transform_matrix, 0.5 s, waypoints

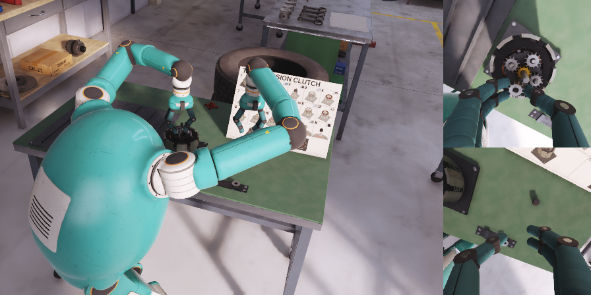R 501 -92 171, 1 1 -100, 85 -53 0, 32, tips 0 -25 145, 12 24 146, -12 24 147. L 357 119 120, 0 1 -100, 87 -49 0, 21, tips 0 19 145, 12 -19 146, -12 -19 146. Base. Camera -468 -886 945, 60 56 -57, 72 -68 8
right matrix: 0.530 0.848 0.008 0.501 0.848 -0.530 0.005 -0.092 0.009 0.004 -1.000 0.171; gripper: 0.032; thumb: 0.000 -0.025 0.145; index: 0.012 0.024 0.146; middle: -0.012 0.024 0.147
left matrix: 0.489 0.872 -0.002 0.357 0.872 -0.489 0.006 0.119 0.004 -0.004 -1.000 0.120; gripper: 0.021; thumb: 0.000 0.019 0.145; index: 0.012 -0.019 0.146; middle: -0.012 -0.019 0.146
base: 0.000 0.000 0.000

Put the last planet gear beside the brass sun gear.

right matrix: 0.530 0.848 0.013 0.501 0.848 -0.530 -0.002 -0.092 0.005 0.012 -1.000 0.171; thumb: 0.000 -0.026 0.145; middle: -0.012 0.023 0.147
left matrix: 0.488 0.873 -0.001 0.358 0.873 -0.488 0.006 0.119 0.005 -0.003 -1.000 0.109; gripper: 0.006; thumb: 0.000 0.014 0.144; index: 0.012 -0.017 0.145; middle: -0.012 -0.016 0.145
base: 0.001 0.000 0.000
